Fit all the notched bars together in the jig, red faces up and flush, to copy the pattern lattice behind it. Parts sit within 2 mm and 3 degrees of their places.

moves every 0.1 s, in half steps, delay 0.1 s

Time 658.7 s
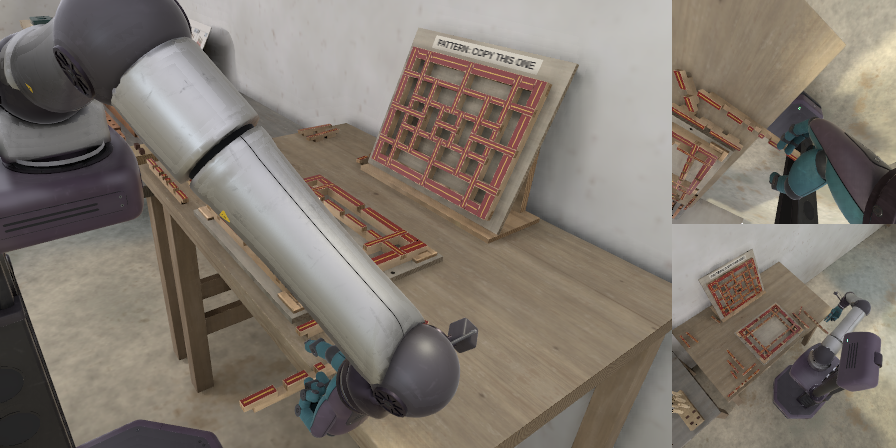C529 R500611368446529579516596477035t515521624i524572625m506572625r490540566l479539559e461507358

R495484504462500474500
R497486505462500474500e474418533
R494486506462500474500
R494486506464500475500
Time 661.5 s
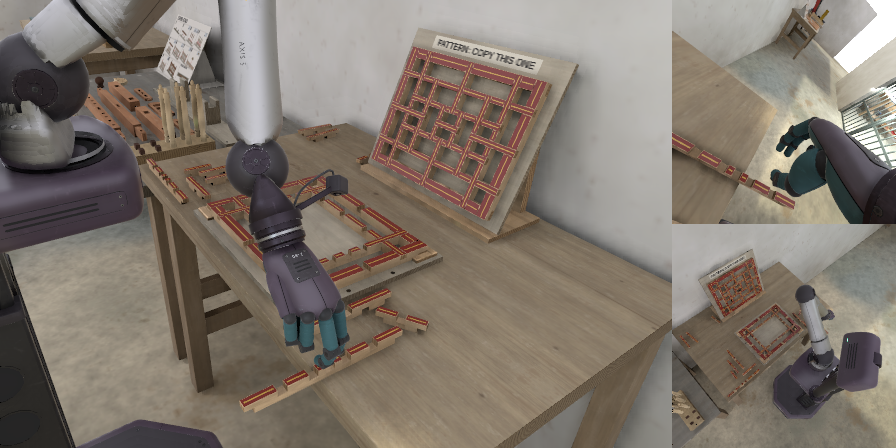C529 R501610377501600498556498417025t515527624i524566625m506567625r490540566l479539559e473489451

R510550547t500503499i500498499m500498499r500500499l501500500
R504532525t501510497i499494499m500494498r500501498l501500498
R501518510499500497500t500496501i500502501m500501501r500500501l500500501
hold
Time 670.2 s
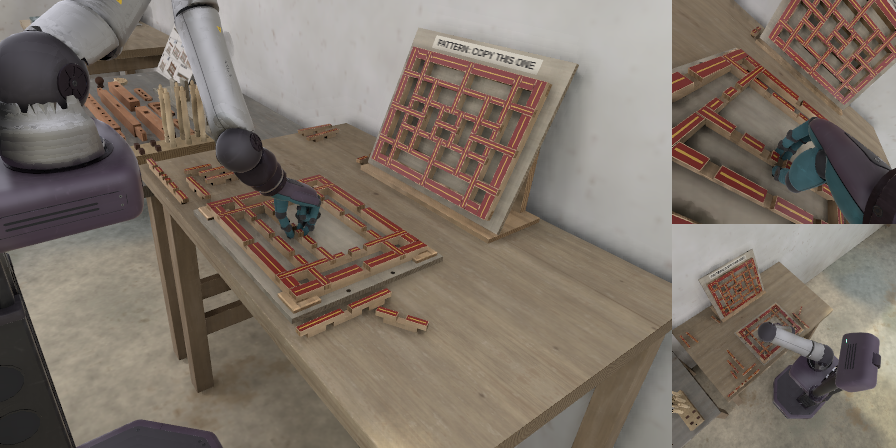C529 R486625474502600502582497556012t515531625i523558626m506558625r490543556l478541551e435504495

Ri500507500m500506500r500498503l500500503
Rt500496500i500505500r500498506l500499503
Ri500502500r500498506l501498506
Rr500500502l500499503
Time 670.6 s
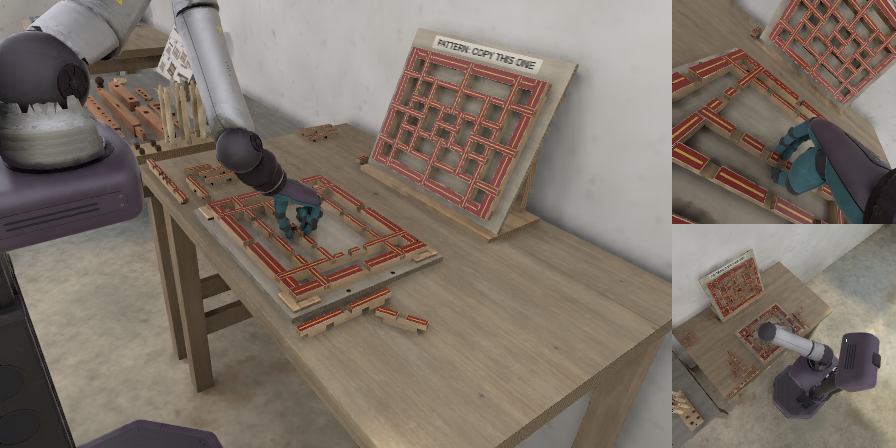C529 R487625474502600502582497557021t515528624i524564625m506564625r490541561l478540555e435504495

Rr500500502l500500503
Rr500500502l500500502
hold
Rr500500502l500500501
Rr500500502l501500501
hold
Re512490491
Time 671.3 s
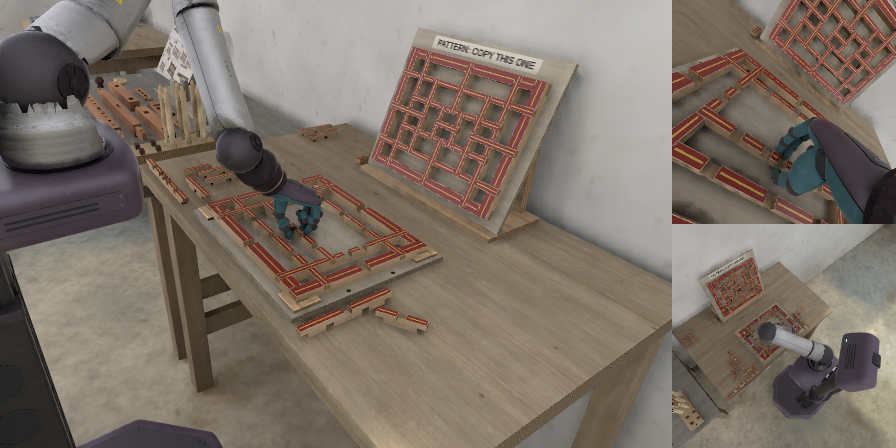C529 R486625474502600502582497557021t515528624i524564625m506564625r490541565l479540559e435504495

Re537472473
Re557456452
R499500497e570450439
Rt500498501e571452433
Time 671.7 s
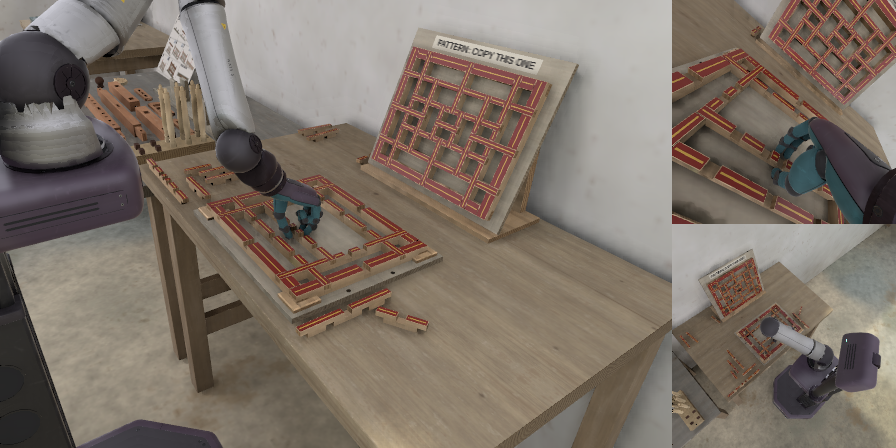C529 R486625474503600502583497556021t515528624i524564625m506564625r490541566l479540559e442498489

Re570458430
Re570464427
Re568470426
R499494497t500496501i500501500m500501500e558470427
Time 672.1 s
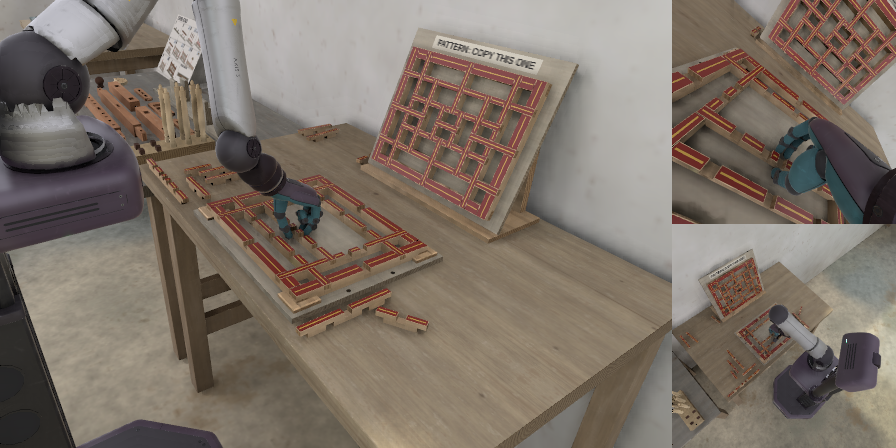C529 R486625474503600502582497556021t515528625i524564625m506564625r490541566l479540559e451492480

R498472499t500496500e525456436
R492450507e486440453
R467440537t500503500
R439448569t500504500
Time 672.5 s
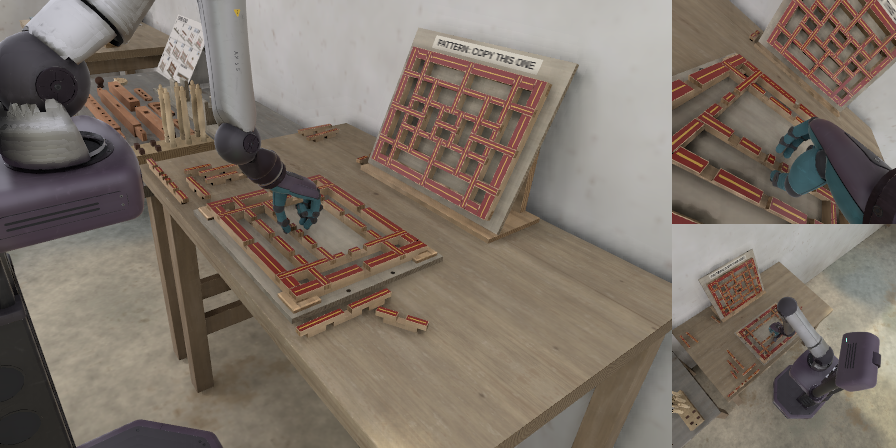C529 R485619475503600502583496556025t515525625i524565625m506565625r490541566l479540559e454482469

R416468597
R404484611
R397496614
R391498613
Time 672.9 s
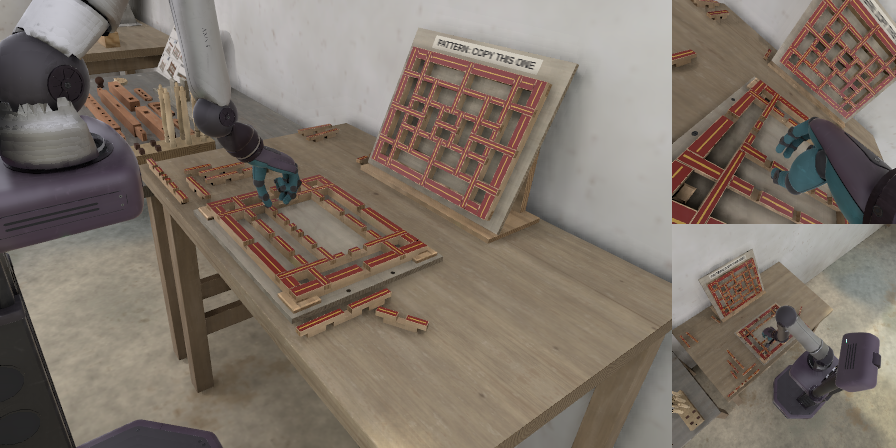C529 R471615493503600502582497556022t515528625i524565625m506565625r490541566l479540559e435478477

R385500607
R379500601
R374500594498500499500
R369498586
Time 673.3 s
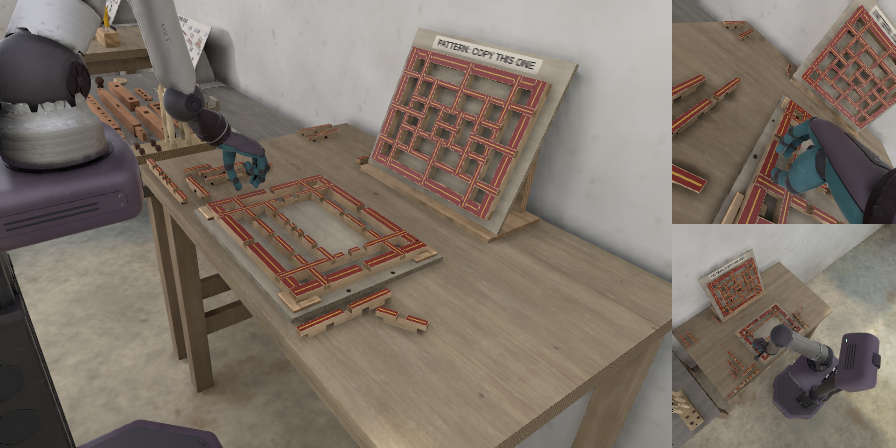C529 R451615511503600502582497556022t515528625i524565625m506565625r490541566l479540559e411479484

R363498578
R360498571
R360500567503500499500e351526474
R365500563e404518479
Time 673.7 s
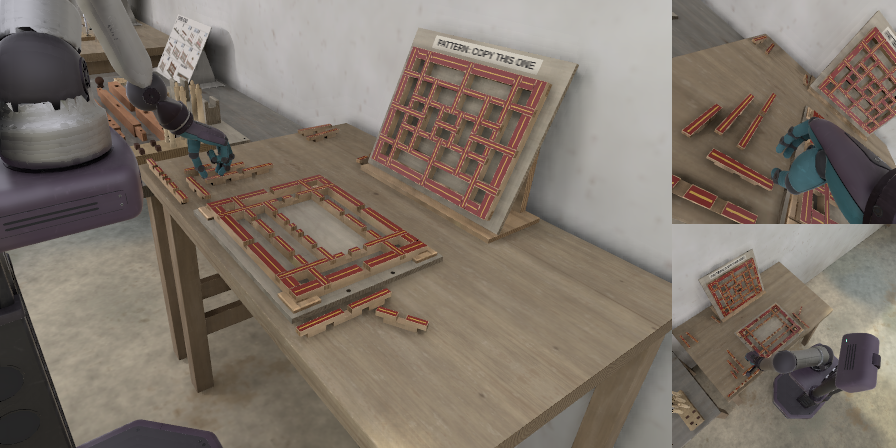C529 R428615524503600502582496557022t515528625i524565625m506565625r490541566l479540559e382483483

R370506557e453512489
R378512552e478514501
R398520541e487520511
R426522529e489524515
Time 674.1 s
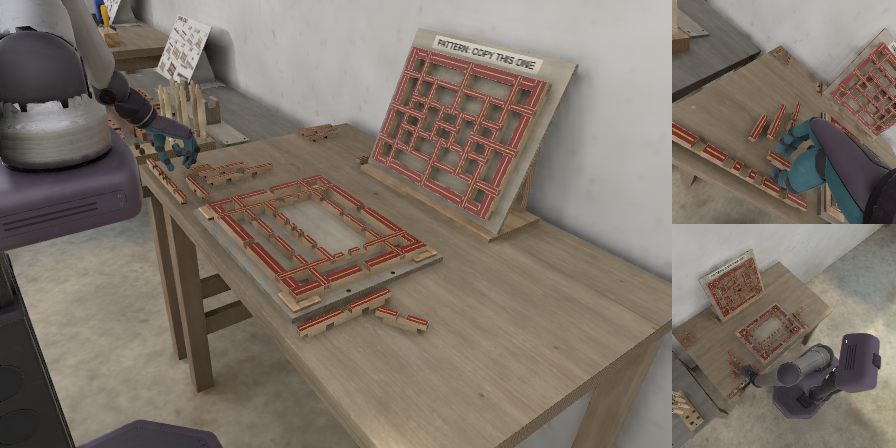C529 R407617534504600502582496557022t515528625i524565625m506565625r490541566l479540559e375485482

R457518514e493520512
R480510507e496512507
R495504501e498506503
Re498504503
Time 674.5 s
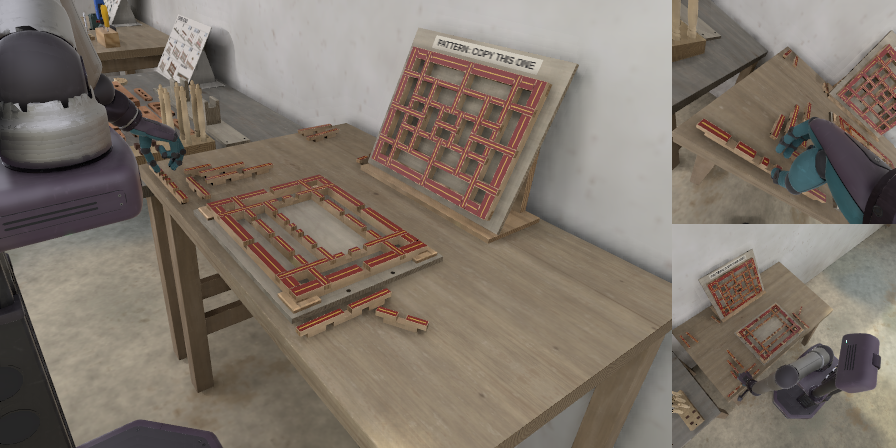C529 R402619536504600502582496556022t515528625i524565625m506565625r490541566l479540559e374488483

hold
hold
hold
R500516496
R500534493500498500500
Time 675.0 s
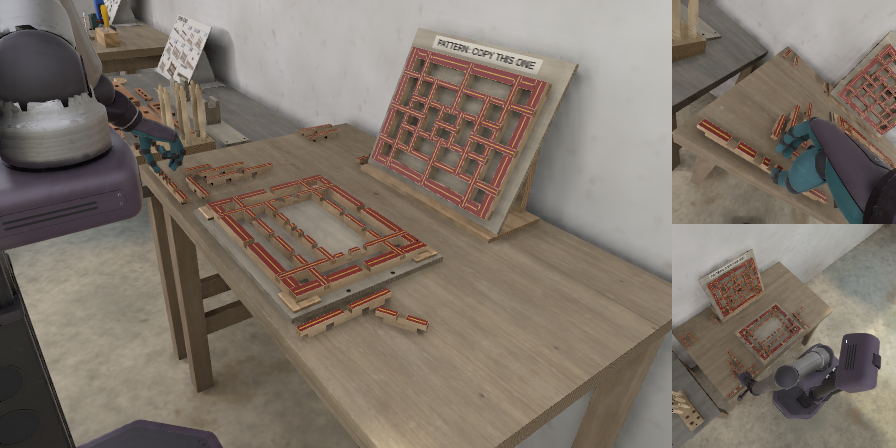C529 R402620536503600502582496556022t515528625i524565625m506565625r490541566l479540559e374488484

R500544493
R500542496
R499532497500500500500e484532512
R501522498e489522507
